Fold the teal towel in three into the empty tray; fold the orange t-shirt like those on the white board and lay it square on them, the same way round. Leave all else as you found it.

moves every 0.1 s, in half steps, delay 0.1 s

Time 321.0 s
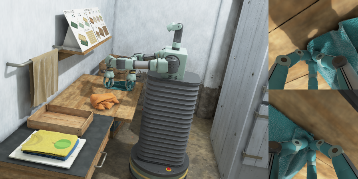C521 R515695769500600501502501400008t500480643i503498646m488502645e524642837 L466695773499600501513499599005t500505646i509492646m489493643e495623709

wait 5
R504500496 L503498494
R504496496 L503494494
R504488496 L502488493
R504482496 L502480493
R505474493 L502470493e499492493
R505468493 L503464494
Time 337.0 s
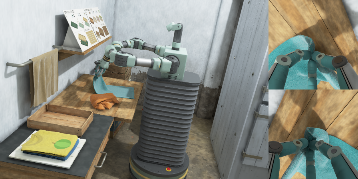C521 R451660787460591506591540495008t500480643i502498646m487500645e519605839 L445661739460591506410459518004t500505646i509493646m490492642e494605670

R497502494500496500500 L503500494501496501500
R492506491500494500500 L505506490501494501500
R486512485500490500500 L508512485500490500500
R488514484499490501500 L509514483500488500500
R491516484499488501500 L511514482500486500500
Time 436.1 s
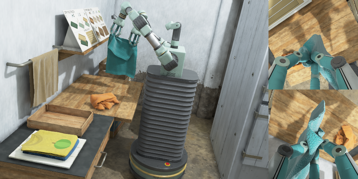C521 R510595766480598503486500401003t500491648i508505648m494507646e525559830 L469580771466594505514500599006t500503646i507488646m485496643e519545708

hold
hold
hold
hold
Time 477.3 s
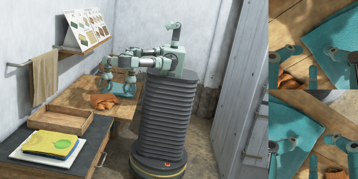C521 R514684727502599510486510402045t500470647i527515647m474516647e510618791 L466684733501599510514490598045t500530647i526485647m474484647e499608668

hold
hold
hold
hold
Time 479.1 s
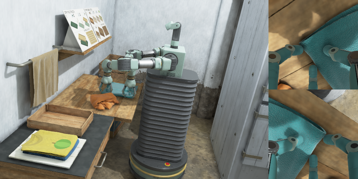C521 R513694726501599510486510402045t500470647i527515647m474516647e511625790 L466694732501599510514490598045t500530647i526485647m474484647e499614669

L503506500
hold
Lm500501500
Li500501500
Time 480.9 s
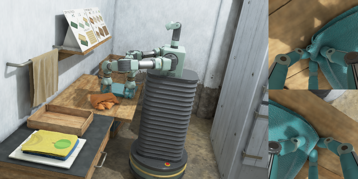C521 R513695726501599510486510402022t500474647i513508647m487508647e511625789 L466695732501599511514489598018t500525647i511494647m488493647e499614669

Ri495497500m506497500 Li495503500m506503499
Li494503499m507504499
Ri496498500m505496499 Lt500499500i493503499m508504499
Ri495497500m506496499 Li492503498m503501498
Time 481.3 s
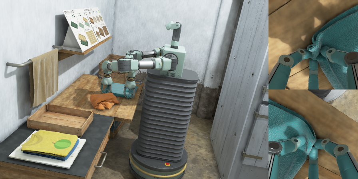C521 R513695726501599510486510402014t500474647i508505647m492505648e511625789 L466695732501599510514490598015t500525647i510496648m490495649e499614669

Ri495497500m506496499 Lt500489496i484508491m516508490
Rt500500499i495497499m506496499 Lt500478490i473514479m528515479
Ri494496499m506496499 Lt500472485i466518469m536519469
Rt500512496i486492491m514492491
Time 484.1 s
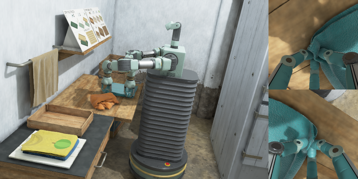C521 R513693727501599510486510402004t500481645i505499647m495499647e511624790 L466693733501599510514490598007t500519645i507498647m491499647e499613669

R505450517499500501500 L503448519
R503442519499500501500 L505442520497500503500
R503434521497500503500 L503434524498500504500
R503428524 L506430527
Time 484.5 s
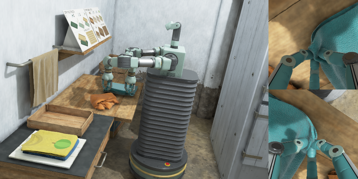C521 R513685729500600509486509401004t500481645i505499647m495499647e509619793 L467685736500600509514491599007t500519645i507498647m491499647e499609670

R504424529 L506424530498500504500
R507420531500500503500 L507420534498500504500
R507416537498500504500 L507414540497500506500
R508412541497500506500 L508412544498500507500
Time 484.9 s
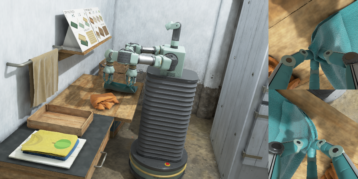C521 R514669735498600508486508401004t500481645i505499647m495499647e508608800 L467670742497600508514492599007t500519645i507498647m491499647e498599674

R509410549497500506500 L509410549497500508500
R509410551 L509408551497500508500
R510408553498500504500 L510406553497500508500
R510406553498500504500 L509404551500500508500
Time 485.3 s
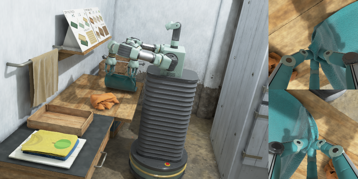C521 R515656743496600506486506401003t500481645i505499647m495499647e508600807 L468656750492599507515495599007t500519645i507498647m491499647e497591679

R511404550497500506500 L509404549500500508500
R508402547497500506500 L508400547498500510500
R507400540498500507500 L508400541498500510500
R505400536500500506500 L505398536498498510500
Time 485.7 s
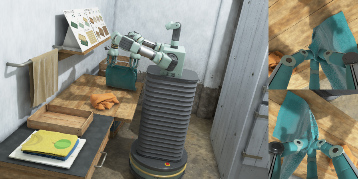C521 R516638751492600504485503401003t500481645i505500647m495499647e510588816 L469639758487599506515496599007t500519645i507498647m491499647e499580687

R506400530500500506500 L506400530498498510500
R504400529500500506500 L504400529499500511500
R503402524500500506500 L502402526499500511500
R503404524500500506500 L503402524501500510500
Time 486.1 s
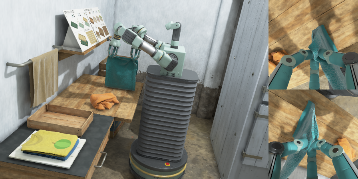C521 R516618757488599504486502401003t500481645i505500647m495499647e517571823 L469619764480598505514498599007t500519645i507498647m492499647e504566695

R503408521500500506500 L503406521500500508500
R505410520500500506500 L505410520500500508500
R504416516500500506500 L504416516498500510500
R504420513500500506500 L504420513501500510500
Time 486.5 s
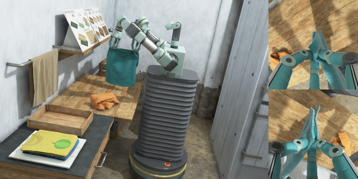C521 R516604760485599504486501401003t500481645i505500647m495499647e522562826 L469604767475597505514499599007t500519645i507498647m492499647e508558699

R502428511500500506500 L504426510500500508500
R504432510 L502432509501500507500
R503442506498500504500 L504442507500500506500
R503448506500500503500 L503450506500500506500
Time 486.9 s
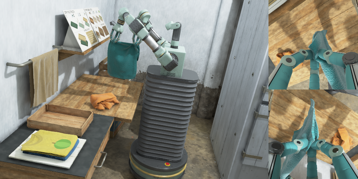C521 R516591762482598503486501401003t500481645i505500647m495499647e529553828 L469591769471595505514499599007t500519645i507498647m492499647e513551703

R503458503500500503500 L503458503500500506500
R503466503500500503500 L503466503
L504480502500500503500
R503490500 L503490500
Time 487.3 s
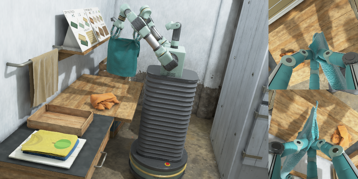C521 R516584763480598503486500401003t500481645i505500647m495499647e534547828 L470584770468595505514500599007t500519645i507499647m492499646e517547706

hold
hold
hold
hold
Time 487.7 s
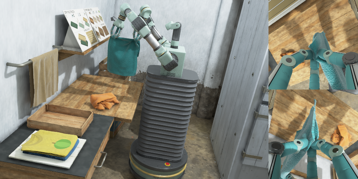C521 R516584763480598503486500401003t500481645i505500647m495499647e534547827 L469584770468595505514500599007t500519645i507498647m492499646e517547706

hold
hold
hold
hold
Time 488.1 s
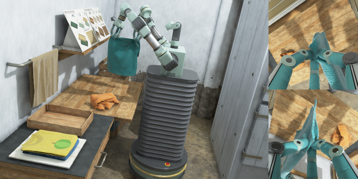C521 R516584763480598503486500401003t500481645i505500647m495499647e534547827 L469584770468595505514500599007t500519645i507498647m492499646e517547706

hold
hold
hold
hold
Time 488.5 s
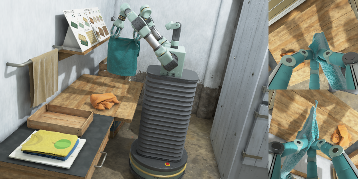C521 R516584763480598503486500401003t500481645i505500647m495499647e534547827 L469584770468595505514500599007t500519645i507499647m492499646e517547706

hold
hold
hold
hold
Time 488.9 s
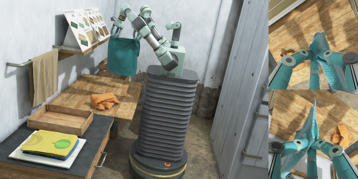C521 R516584763480598503486500401003t500481645i505500647m495499647e534547827 L469584770468595505514500599007t500519645i507498647m492499646e517547706

hold
hold
hold
hold
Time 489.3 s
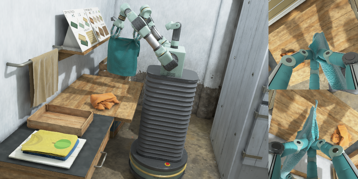C521 R516584763480598503486500401003t500481645i505500647m495499647e534547827 L469584770468595505514500599007t500519645i507499647m492499646e517547706

hold
hold
hold
hold
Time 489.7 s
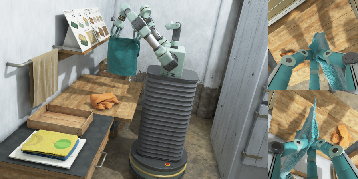C521 R516584763480598503486500401003t500481645i505500647m495499647e534547827 L469584770468595505514500599007t500519645i507498647m492499646e517547706

hold
hold
hold
hold
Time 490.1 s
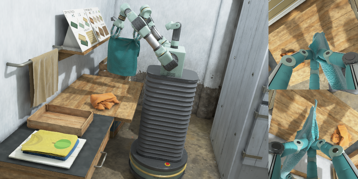C521 R516584763480598503486500401003t500481645i505500647m495499647e534547827 L469584770468595505514500599007t500519645i507498647m492499646e517547706

hold
hold
hold
hold
hold
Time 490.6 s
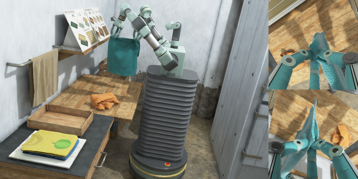C521 R516584763480598503486500401003t500481645i505500647m495499647e534547827 L469584770468595505514500599007t500519645i507499647m492499646e517547706

hold
hold
B500502500
B500506500
B500513500
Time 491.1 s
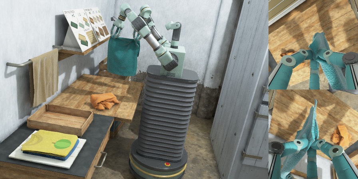C521 R516584763480598503486500401003t500481645i505500647m495499647e534547827 L469584770468595505514500599007t500519645i507499647m492499646e517547705

B500520500
B500528500
B500534500
B500541500
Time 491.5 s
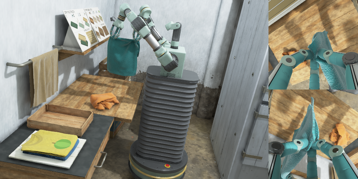C521 R515584756480598502486499401003t500481645i505500647m495499647e533547819 L468584763468595504514500599007t500519645i507499647m492499646e516547698

B500546500
B500552500
B500556499
B500561499
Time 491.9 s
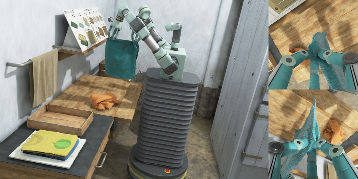C521 R512584735480598502486500401003t500481645i505500647m495499647e529547795 L465584742468595505514500599007t500519645i507499647m492499646e512547674

B500564500
B500567500
B501569500
B501571500
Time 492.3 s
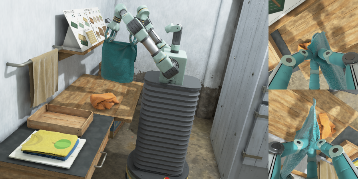C521 R508584708480598503486500401003t500481645i505500647m495499647e525547768 L461584715468595505514500599007t500519645i507498647m492499646e508547647

B500572500
B500573500
B500572500
B500570500
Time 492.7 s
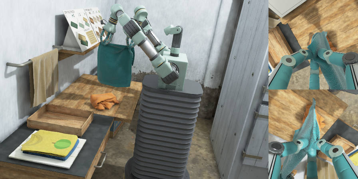C521 R504584682480598503486500401003t500481645i505499647m495499647e522547746 L457584689468595505514500599007t500519645i507498647m492499646e505547624

B500568499
B500566499
B500562500
B500558500
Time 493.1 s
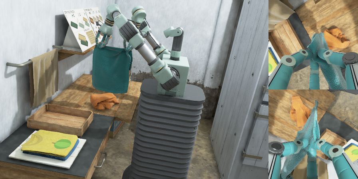C521 R500584653480598503485500401003t500481645i505499647m495499647e518547718 L453584660468595505515500599007t500519645i507498647m492499646e501547596

R504498504 B501553500
B500548500
B500543500
B500537500
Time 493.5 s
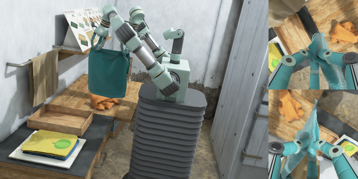C521 R496584629481598503485500401003t500481645i505499647m495499647e514547692 L449584636468595505515500599007t500519645i507498647m492499646e497547570

B500530500
B500523500
B500516499
B500509500
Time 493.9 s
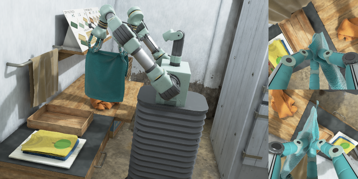C521 R494584617480598503485500401003t500481645i505499647m495499647e513547682 L448584624468595505515500599007t500519645i507498647m492499646e495547560

B501506500
B506513500
B513527499
B519541500
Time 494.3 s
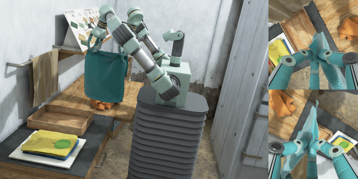C521 R493584615480598502485499401003t500481645i505500647m495499647e509547676 L447584622467594504515501599007t500519645i507498647m492499646e492547554

B522549500
B523551500
B521546500
B516535500
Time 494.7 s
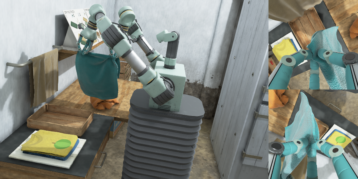C521 R479584593481598503485501401003t500481645i505499647m495499647e497547657 L432585600468595506514499599007t500519645i507498647m492499646e480547535

B509519499
hold
hold
hold
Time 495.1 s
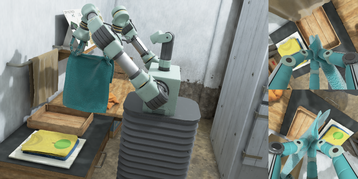C521 R475584588481598503485500401003t500481645i505499647m495499647e495547654 L429584595468595505515500599007t500519645i507498647m492499646e477547532

hold
hold
hold
hold
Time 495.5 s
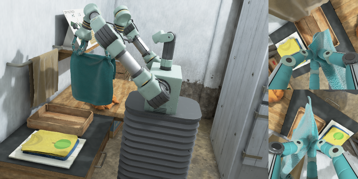C521 R476584589480598503485500401003t500481645i505500647m495499647e494547653 L430584596468595505515500599007t500519645i507498647m492499646e477547531

hold
hold
hold
hold
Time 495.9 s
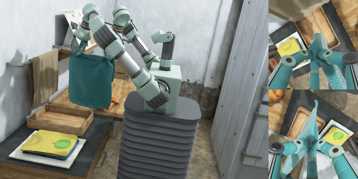C521 R476584589480598503485500401003t500481645i505500647m495499647e494547653 L430584596468595505515500599007t500519645i507498647m492499646e477547531

hold
hold
hold
hold
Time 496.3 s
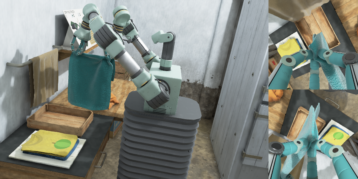C521 R476584589480598503485500401003t500481645i505500647m495499647e495547653 L429584596468595505515500599007t500519645i507498647m492499646e477547531

hold
hold
hold
hold
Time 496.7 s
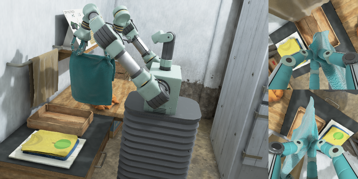C521 R476584589480598503485500401003t500481645i505500647m495499647e495547653 L430584596468595505515500599007t500519645i507498647m492499646e477547531

hold
hold
hold
hold
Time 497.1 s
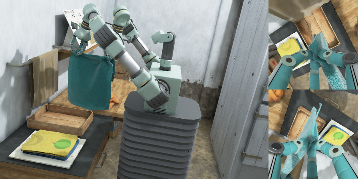C521 R476584589480598503485500401003t500481645i505500647m495499647e495547653 L430584596468595505515500599007t500519645i507498647m492499646e477547531

hold
hold
hold
hold
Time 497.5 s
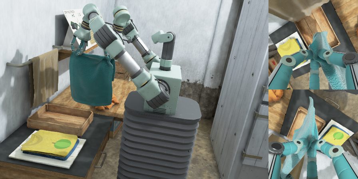C521 R476584589480598503485500401003t500481645i505500647m495499647e495547653 L430584596468595505515500599007t500519645i507498647m492499646e477547531

hold
hold
hold
hold
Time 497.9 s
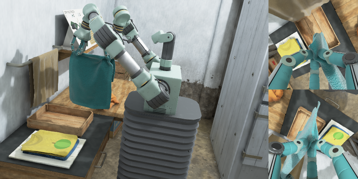C521 R476584589480598503485500401003t500481645i505500647m495499647e495547653 L430584596468595505515500599007t500519645i507498647m492499646e477547531

hold
hold
hold
hold
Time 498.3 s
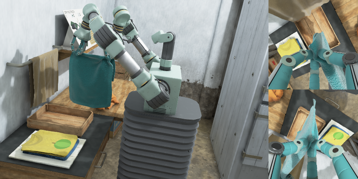C521 R476584589480598503485500401003t500481645i505500647m495499647e495547653 L430584596468595505515500599007t500519645i507498647m492499646e477547531

hold
hold
hold
hold
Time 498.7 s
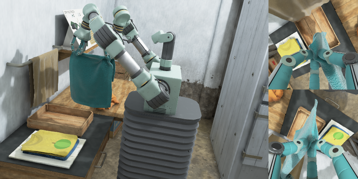C521 R476584589480598503485500401003t500481645i505500647m495499647e495547653 L430584596468595505515500599007t500519645i507498647m492499646e477547531

hold
hold
hold
hold
